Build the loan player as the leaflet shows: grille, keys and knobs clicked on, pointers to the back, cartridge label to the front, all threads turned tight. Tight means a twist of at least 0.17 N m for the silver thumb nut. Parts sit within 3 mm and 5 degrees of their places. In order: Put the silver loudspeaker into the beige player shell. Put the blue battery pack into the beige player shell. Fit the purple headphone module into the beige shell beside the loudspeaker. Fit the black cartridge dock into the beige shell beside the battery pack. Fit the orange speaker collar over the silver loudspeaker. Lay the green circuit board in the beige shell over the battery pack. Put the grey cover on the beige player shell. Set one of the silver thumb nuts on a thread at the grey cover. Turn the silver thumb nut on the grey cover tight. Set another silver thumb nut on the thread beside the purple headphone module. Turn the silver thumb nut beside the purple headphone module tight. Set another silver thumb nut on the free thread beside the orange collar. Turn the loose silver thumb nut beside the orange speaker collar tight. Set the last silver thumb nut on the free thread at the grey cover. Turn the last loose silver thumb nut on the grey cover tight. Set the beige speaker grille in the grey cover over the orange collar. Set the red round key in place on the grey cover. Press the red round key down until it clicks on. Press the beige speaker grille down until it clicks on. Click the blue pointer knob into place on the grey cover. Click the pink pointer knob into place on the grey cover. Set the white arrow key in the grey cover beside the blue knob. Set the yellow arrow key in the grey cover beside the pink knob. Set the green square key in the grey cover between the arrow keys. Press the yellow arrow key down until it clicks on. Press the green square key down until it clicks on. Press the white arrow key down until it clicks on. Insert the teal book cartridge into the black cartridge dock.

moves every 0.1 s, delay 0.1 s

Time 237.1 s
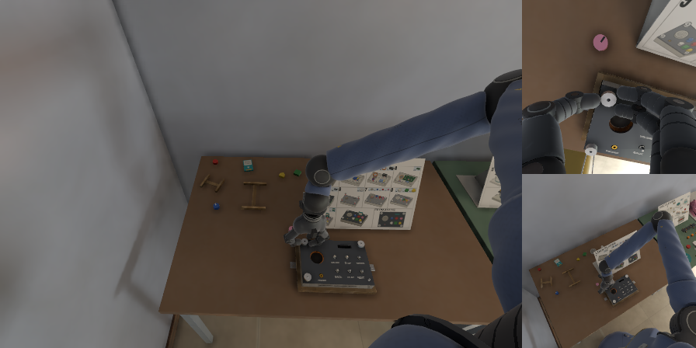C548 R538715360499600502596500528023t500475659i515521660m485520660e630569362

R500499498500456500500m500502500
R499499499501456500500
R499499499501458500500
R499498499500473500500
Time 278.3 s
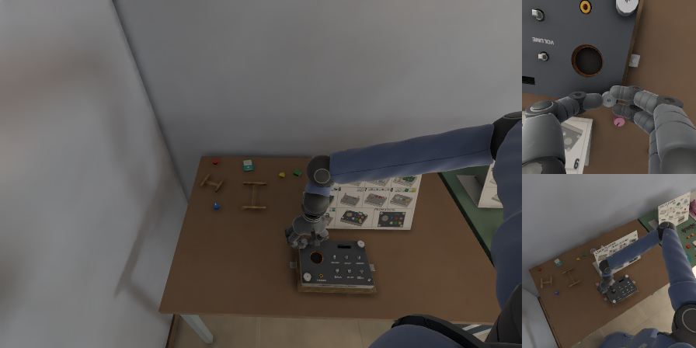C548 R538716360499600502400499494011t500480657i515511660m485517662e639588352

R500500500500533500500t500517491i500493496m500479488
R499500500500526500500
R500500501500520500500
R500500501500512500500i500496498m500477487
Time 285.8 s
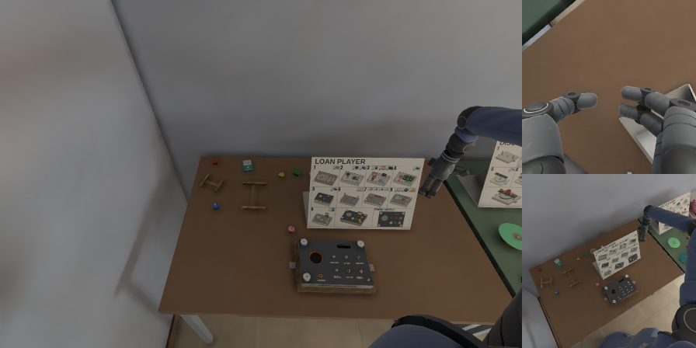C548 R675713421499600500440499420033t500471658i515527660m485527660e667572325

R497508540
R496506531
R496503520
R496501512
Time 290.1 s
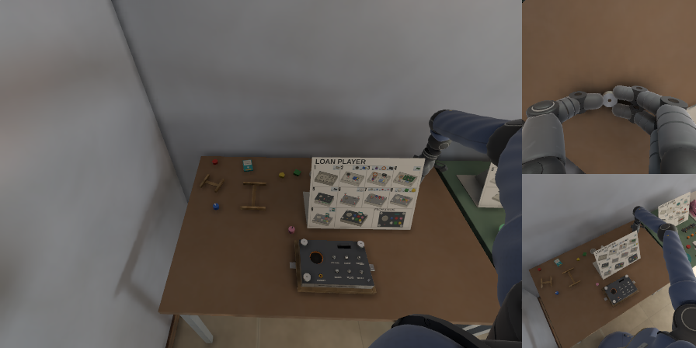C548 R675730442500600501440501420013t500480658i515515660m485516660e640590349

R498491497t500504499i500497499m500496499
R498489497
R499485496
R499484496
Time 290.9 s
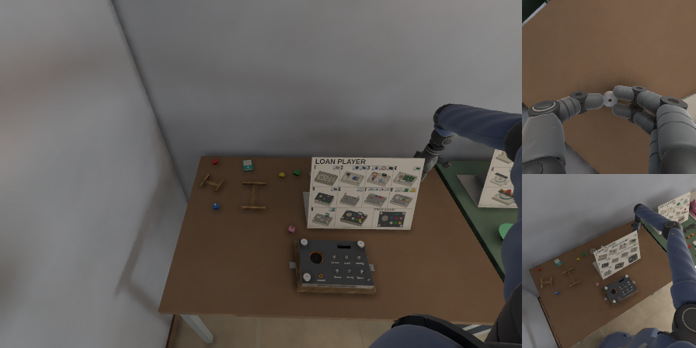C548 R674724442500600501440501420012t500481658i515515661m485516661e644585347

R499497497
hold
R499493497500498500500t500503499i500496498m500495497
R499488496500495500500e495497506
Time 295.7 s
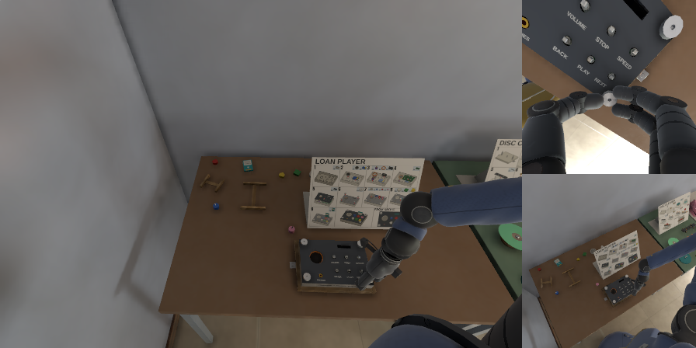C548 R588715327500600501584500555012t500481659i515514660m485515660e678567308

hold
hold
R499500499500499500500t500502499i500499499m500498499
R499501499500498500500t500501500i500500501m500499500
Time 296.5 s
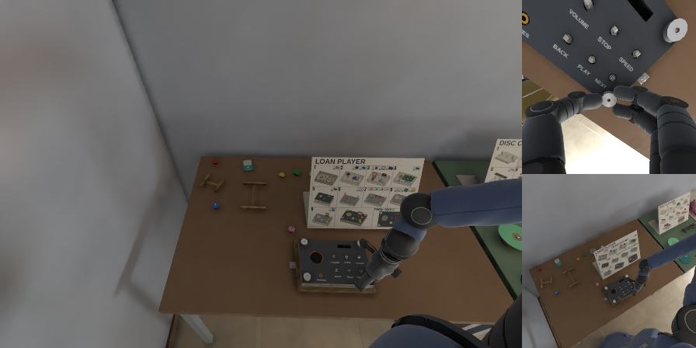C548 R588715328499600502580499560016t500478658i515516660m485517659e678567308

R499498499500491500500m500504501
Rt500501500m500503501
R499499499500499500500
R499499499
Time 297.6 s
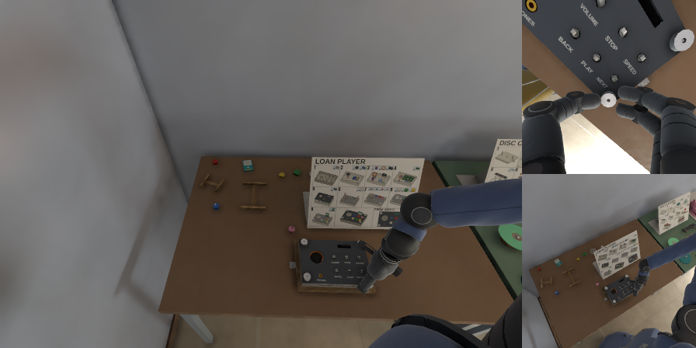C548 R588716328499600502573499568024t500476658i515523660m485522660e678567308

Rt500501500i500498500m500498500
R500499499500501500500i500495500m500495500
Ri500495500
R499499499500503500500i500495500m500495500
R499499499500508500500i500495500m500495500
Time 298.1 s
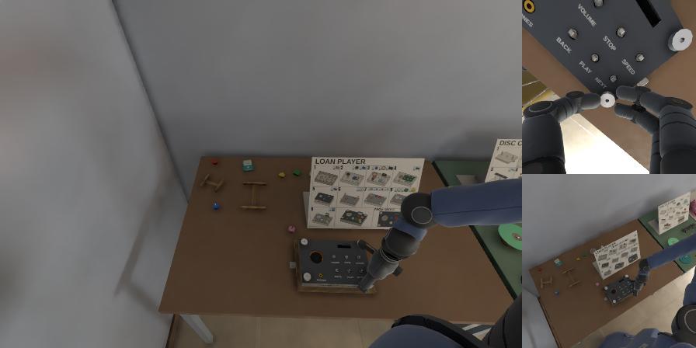C548 R589716328499600502574500568020t500476659i515519660m485518660e679567307

R499499499500515500500i500495500m500495500
R500499499500529499500i500495500m500495500e501498500
R500499499500542499500i500495500m500498500
R499499500500548500500i500495500m500501500
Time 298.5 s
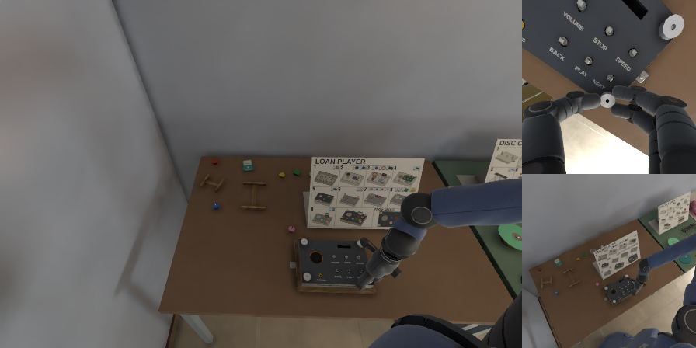C548 R589716328499600502588500548015t500476659i515513660m485514660e678568308

R499499499500548500500i500495500
R499499499500548500500t500508497i500497497m500494497e501499498
R499499499500549500500t500514494i500493495m500488494
R498499499500549500500t500519490i500489492m500483491
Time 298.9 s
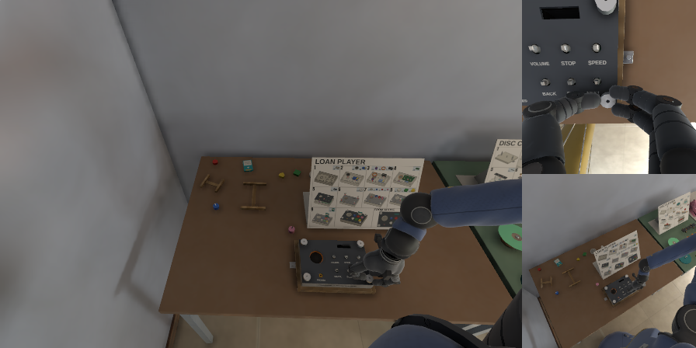C548 R589716328499600502598501480013t500477659i515509660m485515661e678568307

R499499498500548500500m500482490
R499499499500548500500i500488493m500481490
R499499499500549500500e501499498
R499499500500549500500
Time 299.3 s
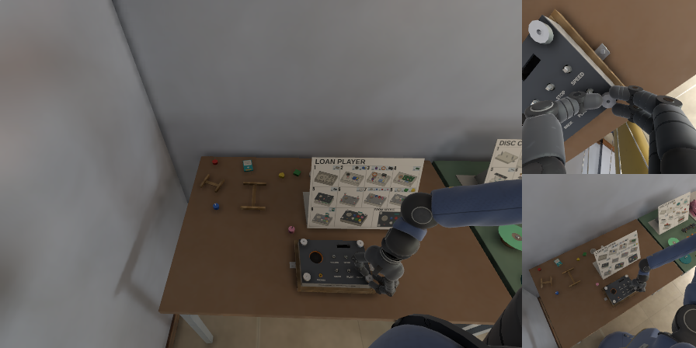C548 R589716328499600501561502421011t500479658i515509660m485516661e679568307

R498499500501548500500
R499500500501548500500
R499500500500549500500i500487492m500480489
R499499501500549500500e500499499
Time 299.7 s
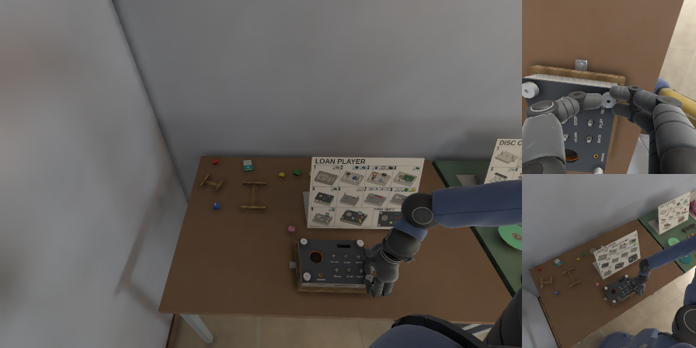C548 R589715328499600502494502400011t500479658i515510660m485516661e679568306

R499499501500549499500
R499500502500548499500
R499500502501549500500
R500499502501549500500e501498497
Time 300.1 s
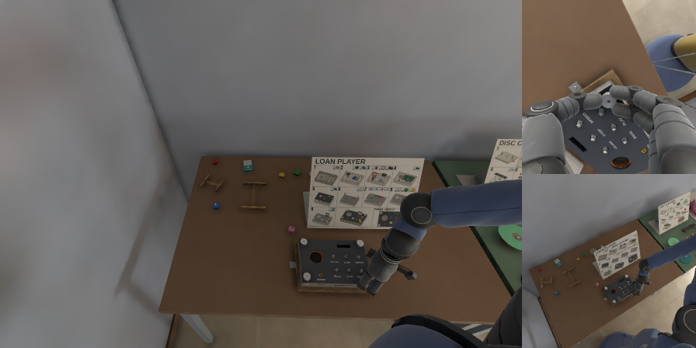C547 R589716328500600501437501423011t500479658i515510660m485516662e679569307

R500499502500549500500
R500500503500548500500
R500500503500548499500
R501499503500549499500
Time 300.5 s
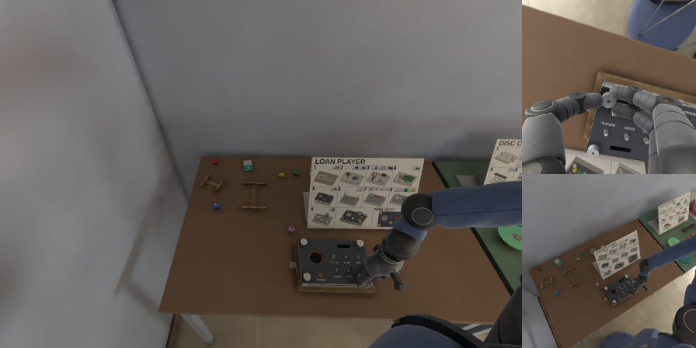C547 R588716327499600502400499492011t500479658i515510660m485516662e679569306

R500499503500549500500t500516491m500479488
R501499503500549500500e500497499
R501499502500549499500
R501499502500549499500
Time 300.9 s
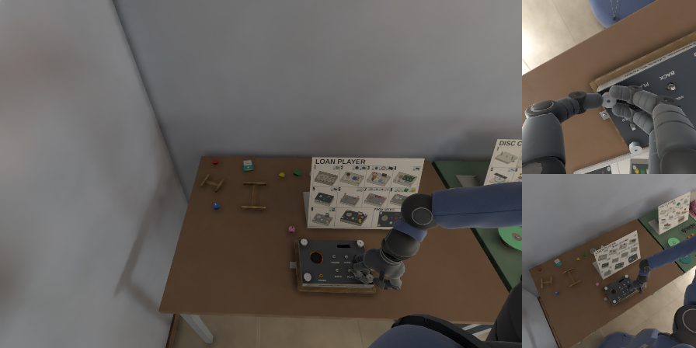C547 R588716328499600502419498559011t500479658i515510660m485516662e679569306

R502499502500548500500
R502499501500548500500
R502499501500549500500
R502499501500549500500
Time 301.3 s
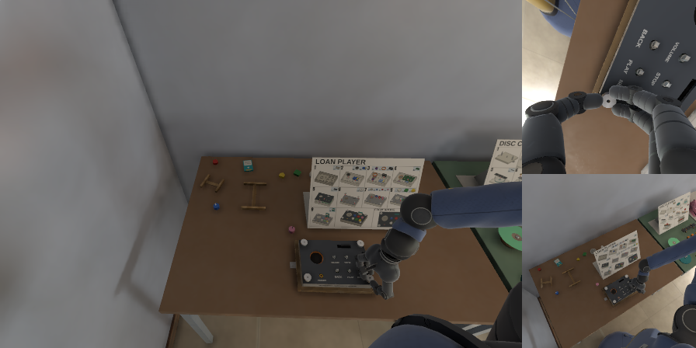C548 R588716328499600502477498597011t500479659i515509660m485516662e679570306

R502499500500548500500e501497498
R502499499500532500500
R502499499500513500500
hold
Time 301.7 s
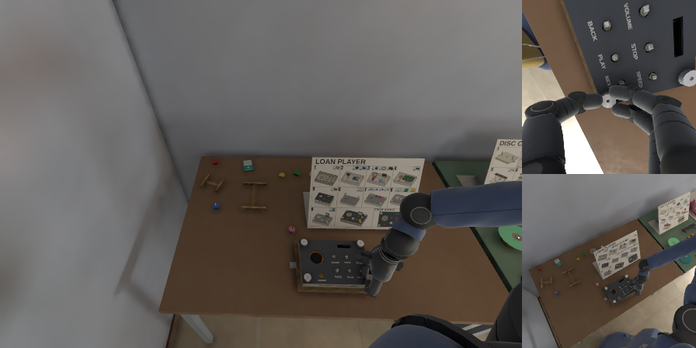C548 R588716328499600502539498592011t500479659i515509660m485515662e679570306

R502499499500500500500
hold
Rt500515492i500490493m500482489
R502499499500497500500t500506497i500496497m500492496
R501499498500492500500t500499500i500501500m500501500
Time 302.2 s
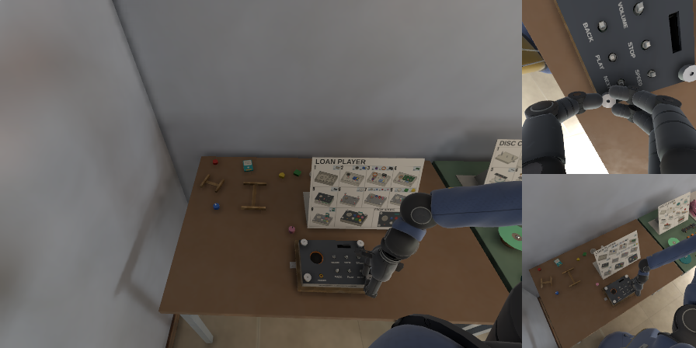C548 R588716328499600502542498591011t500479659i515509660m485515662e679570306

R501499498500478500500t500498500i500502500m500502500
R501499499500463500500t500497500i500503500m500504500
R501499499500454500500t500496500i500504500m500505500
R500499498500451499500t500495500i500512499m500506499
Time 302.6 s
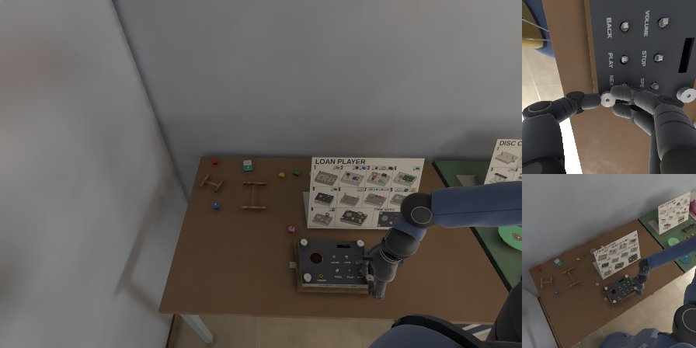C548 R588716328499600502505498600017t500476659i515512661m485518662e679570305

R500499498501451499500t500498500i500512499m500504499e500498500
R499499499501451500500t500502500m500502499
R499498500500452500500t500504500i500502500m500500499
R499498499500452500500i500498500
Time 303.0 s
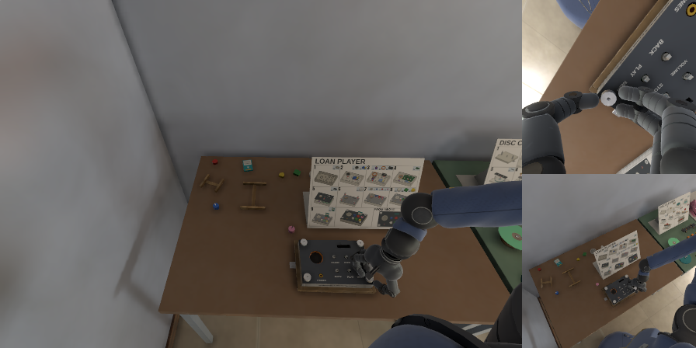C548 R588716328499600502438498578026t500474659i515524660m485522661e679569305

R499499499500452500500t500502500
R499499498500452500500e500497500
R499499499500452500500
R499498500501453500500
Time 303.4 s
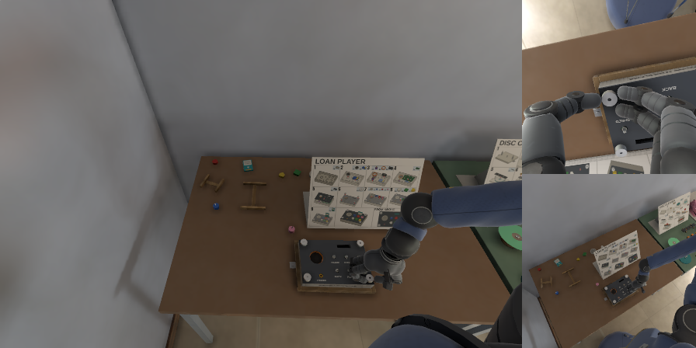C548 R588716328499600502402499519022t500477659i515522660m485522660e679569306

R499499498501453499500
R499499498500452499500
R499499499500452500500e500497500
R499498500500452500500
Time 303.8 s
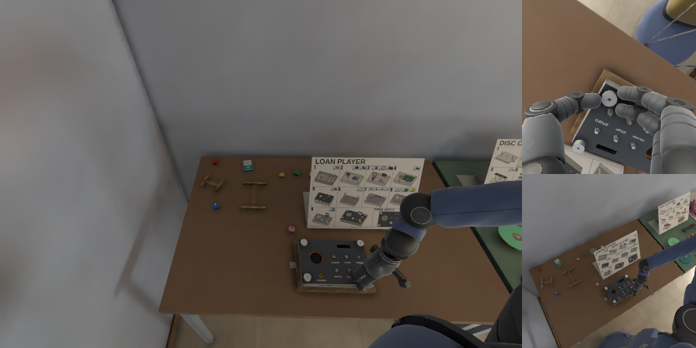C548 R588716328500600502413500451022t500477659i515522660m485522660e679569306

R499498499501452500500
R499499498500452500500
R500499499500453500500
R499499499501452500500e500496500
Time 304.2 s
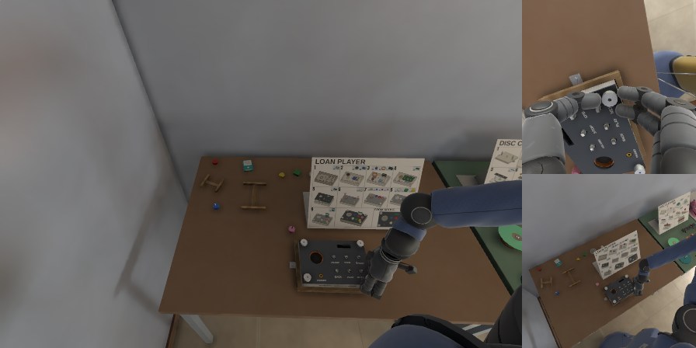C548 R588716328499600501465501406022t500477659i515522660m485522660e679569306

R499499499501452500500
R499498499501452500500
R499498499500452499500
R499498499500452499500
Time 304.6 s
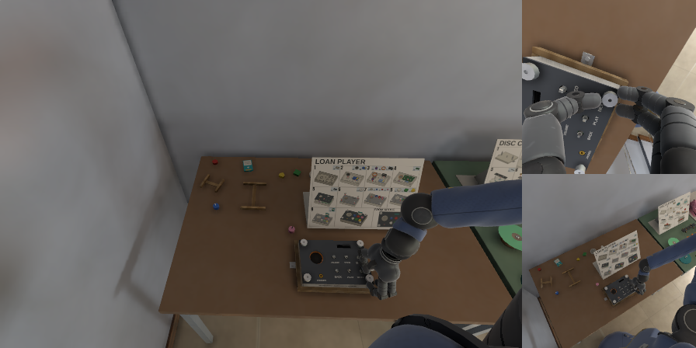C548 R588716328499600502526502404022t500477659i515522660m485522660e679568307

R499499499500452500500
R500499498500453500500e502498497
R500499498501453500500
R499498499501452500500
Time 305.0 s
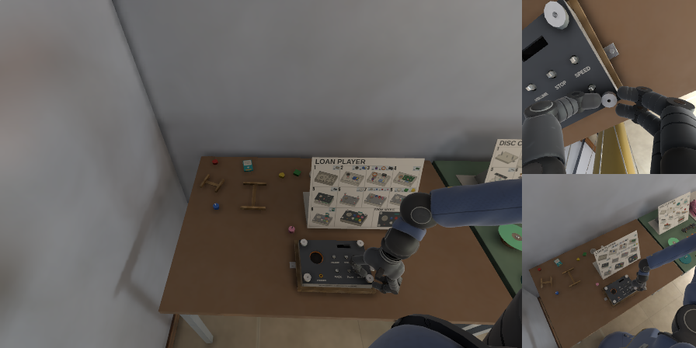C548 R588716328500600502587501451022t500477659i515522660m485522660e678568307

R499498499500452500500e501497499
R499499499500452500500
R499499500500452500500
R499499499500452500500
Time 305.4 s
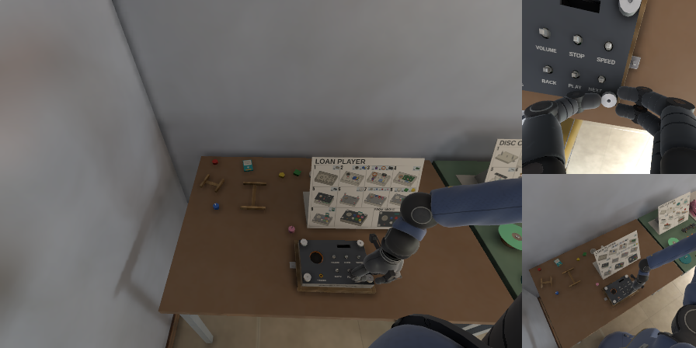C548 R588716328499600502598500519022t500477659i515522660m485522660e678567308

R499498498501454500500e500496499
R500499498501468500500
hold
hold
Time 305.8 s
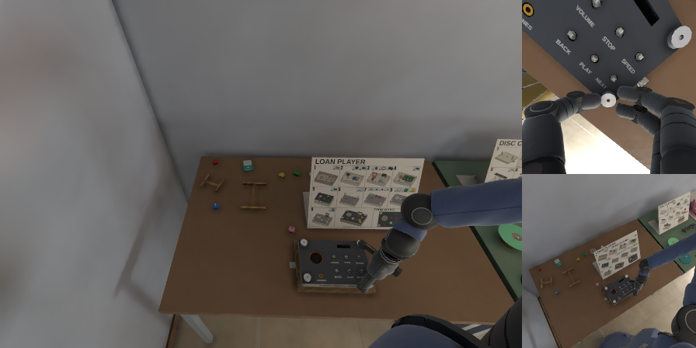C548 R588716328499600502575499566022t500477659i515522660m485522660e678567308

R499498499500500500500
hold
Rt500502500i500498500m500498500
R500499500t500504500i500495500m500495500
R500500500500501500500t500500499
Rt500499499i500495500m500495500
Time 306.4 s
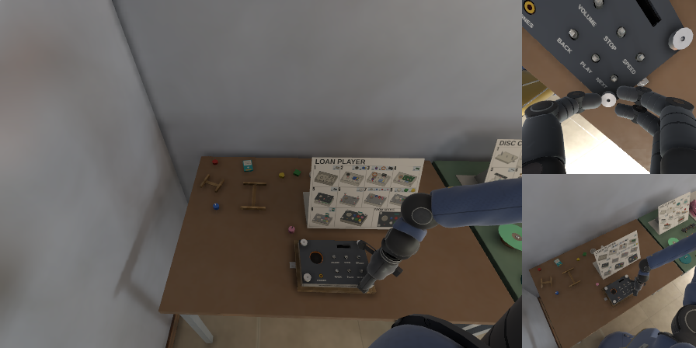C548 R588716328499600502573499568021t500477659i515521660m485521660e678567308

R500499500500502499500i500495500m500495500
R500499500500507499500i500495500m500495500
R499499499500514500500i500495500m500495500
R499499499500526500500i500495500m500495500
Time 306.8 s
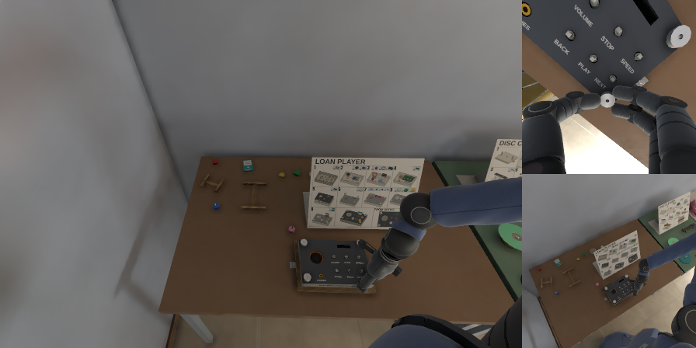C548 R589716328500600502577499564015t500476658i515514660m485514660e678567309

R499499499500539500500i500495500m500500499
R499499499500547500500t500503500i500500499m500499499
R498499499500549500500t500509497i500496497m500494497
R499499499500549500500t500515493i500492494m500488493e501499498
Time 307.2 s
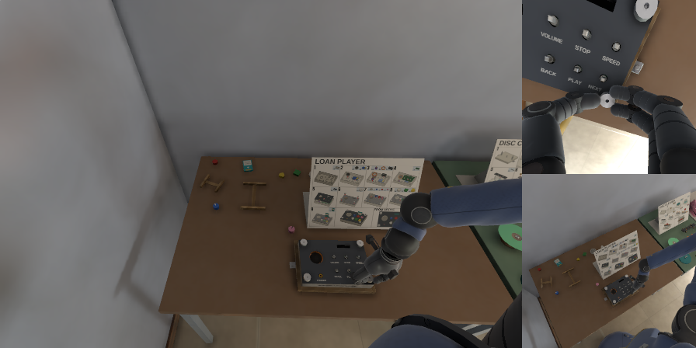C548 R589716328499600502598500518014t500476659i515510660m485514661e678568308

R499499500500549500500t500518490i500487492m500484491
R499499500500548500500t500517491
R499499500500548500500t500517491i500485492m500482491
R499499501500549500500m500482490
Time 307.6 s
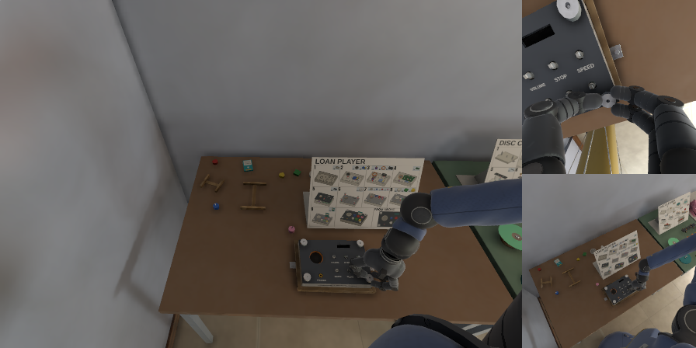C548 R589716328500600502586501449011t500479658i515511660m485514661e679568307

R499499501500549500500e501499498
R499499501501549500500
R499499502501548500500
R499499502500548500500
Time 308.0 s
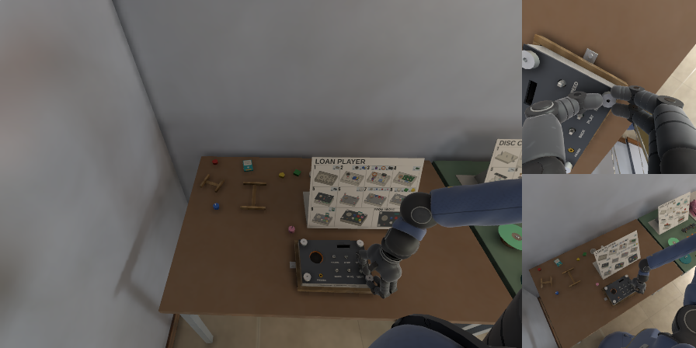C547 R589716328500600501540501408011t500479658i515512661m485515661e679568307

R499499502500549500500e501498499
R499499502501549500500
R500499502501548500500
R500500502501548500500
